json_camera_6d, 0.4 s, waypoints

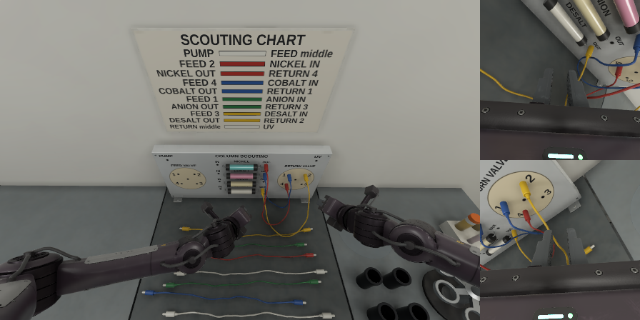R 272 145 677, -11 -3 99, 84 52 11, 19. L 4 184 722, 27 -7 96, 72 -65 -25, 19. Base. Head 0 48. Camera 779, 0 -67 -74
{"right": {"position": [0.272, 0.145, 0.677], "rotation": [0.524, -0.851, 0.029, 0.845, 0.524, 0.111], "gripper": 0.019}, "left": {"position": [0.004, 0.184, 0.722], "rotation": [-0.641, -0.758, 0.124, 0.718, -0.648, -0.253], "gripper": 0.019}, "base": [0.000, 0.000, 0.000], "head": [0.001, 0.838]}

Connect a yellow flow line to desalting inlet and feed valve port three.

{"right": {"position": [0.283, 0.216, 0.651], "rotation": [0.646, -0.756, -0.108, 0.714, 0.648, -0.264], "gripper": 0.019}, "left": {"position": [-0.072, 0.194, 0.703], "rotation": [-0.749, -0.661, -0.035, 0.654, -0.748, 0.115], "gripper": 0.019}, "base": [0.000, 0.000, 0.000], "head": [0.003, 0.837]}
